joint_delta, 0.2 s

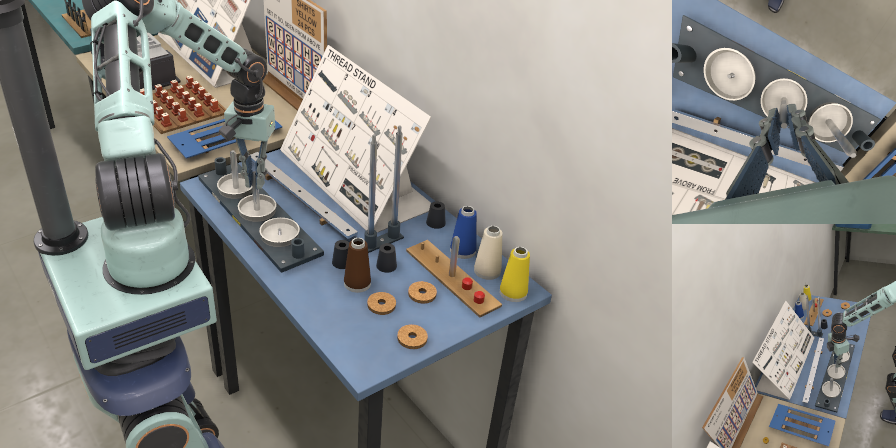R joints -77 56 -41 97 49 46 147, 382 384 107, 0 0 -100, -71 70 0, 13. Torso joints 438. Base. Camera -187 -1024 1151, 38 69 -62, 87 -49 0

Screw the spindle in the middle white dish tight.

R501499502500498499491510 B500500500
